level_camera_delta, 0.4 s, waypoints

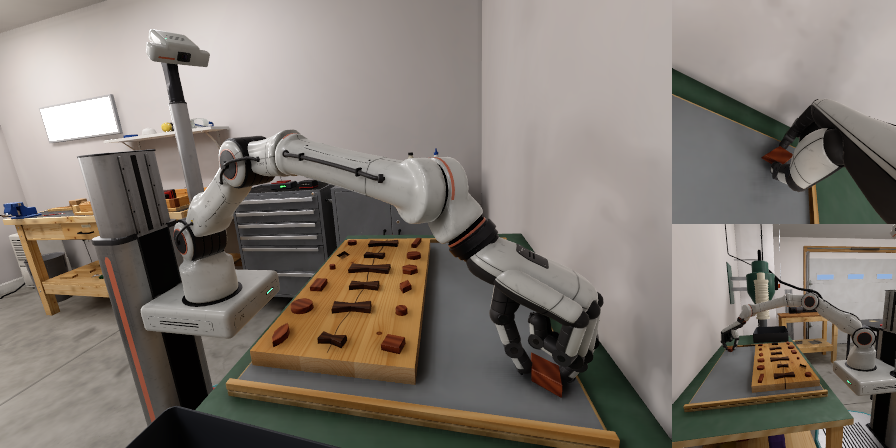R 256 330 402, 5 100 -3, 88 -5 -47, 14, tips 22 41 176, 22 90 177, 9 62 94, -14 58 84, -30 58 75. Base. Camera 369, -3 25 97, 99 10 0

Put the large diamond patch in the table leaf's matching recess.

R493457514500501500486t501510498i501490497m500502496r499503496l500501497 B500500500
